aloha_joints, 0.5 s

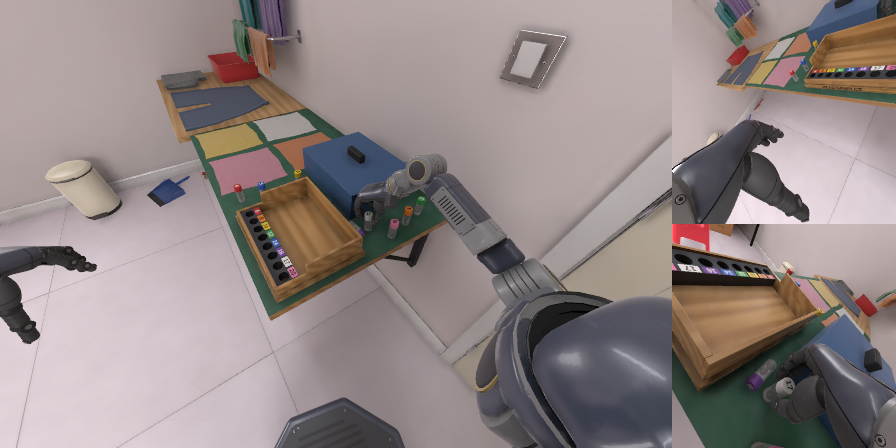R joints 56 59 -64 82 69 -74 -25, 563 -273 48, 0 0 -100, 80 60 0, 24, tips 15 27 125, 24 66 125, 6 67 125, -10 40 66, -21 39 60. L joints 83 74 -57 111 83 -89 4, 420 339 193, 0 0 -100, -96 29 0, 96, tips 15 12 123, 21 -106 124, 4 -106 125, -13 -107 122, -28 -104 102. Torso joints 454. Base. Camera 109 -25 556, 66 -21 -72, -31 -95 0
[1.450, 1.298, -0.990, 1.940, 1.446, -1.557, 0.073, 1.00, 0.015, 0.012, 0.123, 0.021, -0.106, 0.124, 0.004, -0.106, 0.125, -0.013, -0.107, 0.122, -0.028, -0.104, 0.102, 0.980, 1.031, -1.109, 1.429, 1.201, -1.284, -0.428, 0.25, 0.015, 0.027, 0.125, 0.024, 0.066, 0.125, 0.006, 0.067, 0.125, -0.010, 0.040, 0.066, -0.021, 0.039, 0.060, 0.454, 0.000, 0.000, 0.000]

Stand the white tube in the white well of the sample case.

[1.450, 1.298, -0.990, 1.940, 1.446, -1.557, 0.073, 1.00, 0.015, 0.012, 0.123, 0.021, -0.106, 0.124, 0.004, -0.106, 0.125, -0.013, -0.107, 0.122, -0.028, -0.104, 0.102, 0.980, 1.032, -1.109, 1.428, 1.201, -1.284, -0.428, 0.04, 0.015, 0.034, 0.123, 0.024, 0.062, 0.124, 0.006, 0.063, 0.124, -0.010, 0.040, 0.063, -0.020, 0.039, 0.057, 0.454, 0.000, 0.000, 0.000]
